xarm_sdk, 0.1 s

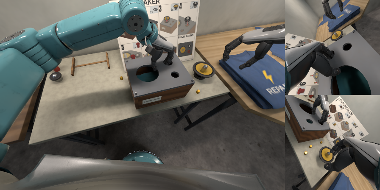R 529 -316 160, -1 0 -100, 71 71 0, 44, tips 15 17 124, 21 76 125, 4 76 125. L 535 -46 114, -5 -2 -100, -58 81 1, 43, tips 15 -17 125, 20 -75 125, 4 -76 125. Base. Camera 199 5 424, 51 4 -86, 8 -100 0
right.set_servo_cartesian([529.5, -316.1, 159.6, -179.8, -0.4, 135.2])
right.set_gripper_position(389)
right.move_thumb(14.7, 17.3, 124.5)
right.move_index(21.1, 76.2, 125.4)
right.move_middle(4.1, 76.3, 125.2)
left.set_servo_cartesian([535.1, -46.5, 114.0, 179.3, -3.2, -144.3])
left.set_gripper_position(381)
left.move_thumb(14.9, -17.5, 124.5)
left.move_index(20.2, -74.8, 125.3)
left.move_middle(4.1, -76.2, 125.2)
base.move(0.0, 0.0, 0.0)

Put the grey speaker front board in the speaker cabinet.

right.set_servo_cartesian([568.6, -290.5, 131.1, -180.2, 0.0, 137.9])
right.set_gripper_position(390)
right.move_thumb(14.8, 17.0, 124.5)
right.move_index(21.1, 76.3, 125.4)
right.move_middle(4.1, 76.4, 125.2)
left.set_servo_cartesian([535.1, -46.5, 118.8, 179.3, -3.3, -144.3])
left.set_gripper_position(506)
left.move_thumb(14.9, -10.6, 124.5)
left.move_index(20.7, -82.1, 125.3)
left.move_middle(4.1, -83.7, 125.1)
base.move(0.0, 0.1, 0.0)
